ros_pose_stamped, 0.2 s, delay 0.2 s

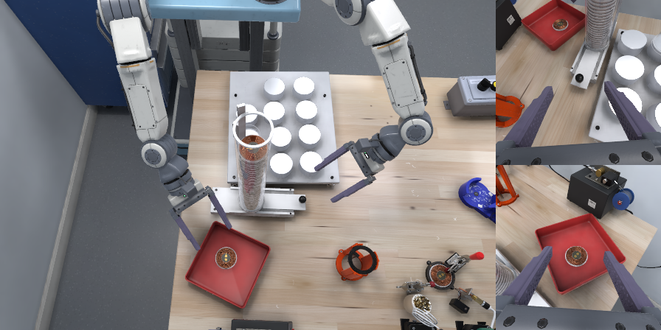R 959 59 110, 63 48 -61, 60 -80 0, 80. L 821 344 131, 30 -64 -70, -91 -42 0, 80. Camera 1131 155 992, -38 -2 -93, -4 100 0
right_pose: {position: {x: 0.9589, y: 0.0590, z: 0.1104}, orientation: {x: -0.851, y: -0.283, z: -0.419, w: 0.140}}
right_gripper: {position: 0.0800}
left_pose: {position: {x: 0.8210, y: 0.3441, z: 0.1309}, orientation: {x: 0.779, y: -0.496, z: 0.325, w: 0.206}}
left_gripper: {position: 0.0799}

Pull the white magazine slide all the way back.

finished: true
